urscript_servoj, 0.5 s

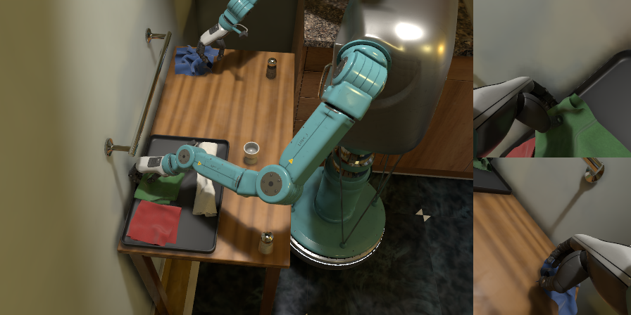R joints 90 29 -113 85 52 -35 54, 579 -110 92, 0 0 -100, 89 45 0, 32, tips 15 24 124, 21 70 125, 4 70 125. L joints 30 46 -39 79 1 -35 63, 594 414 31, 32 9 -94, -91 -24 -33, 15, tips 15 -31 124, 21 -62 125, 4 -60 125. Torso joints 304. Base. Camera 83 983 1107, 20 -56 -81, -94 -34 0
servoj([1.5691, 0.5134, -1.9719, 1.4847, 0.9095, -0.6087, 0.9454]) # right
rq_move(171) # right
set_thumb([0.015, 0.024, 0.124]) # right
set_index([0.021, 0.070, 0.125]) # right
set_middle([0.004, 0.070, 0.125]) # right
servoj([0.5205, 0.7984, -0.6747, 1.3716, 0.0212, -0.6121, 1.1018]) # left
rq_move(215) # left
set_thumb([0.015, -0.031, 0.124]) # left
set_index([0.021, -0.062, 0.125]) # left
set_middle([0.004, -0.060, 0.125]) # left
set_torso([0.304])
set_base([0.000, 0.000, 0.0000])

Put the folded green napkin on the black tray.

set_thumb([0.016, 0.023, 0.124]) # right
servoj([0.5085, 0.8249, -0.6618, 1.4342, 0.0299, -0.6470, 1.1038]) # left
rq_move(211) # left
set_index([0.021, -0.062, 0.124]) # left
set_middle([0.004, -0.064, 0.126]) # left
set_base([0.000, 0.000, 0.0001])
